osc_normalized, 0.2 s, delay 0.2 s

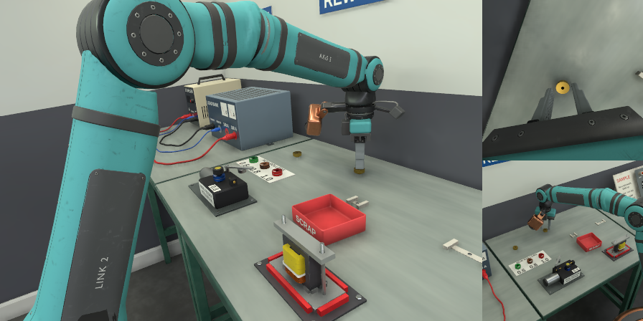R 843 -8 35, 0 0 -100, -87 -50 0, 35. Camera 129 -408 357, 58 74 -34, 75 -65 -12

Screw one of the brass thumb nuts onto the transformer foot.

[0.004, 0.002, -0.015, 0.000, 0.000, 0.000, 0.36]
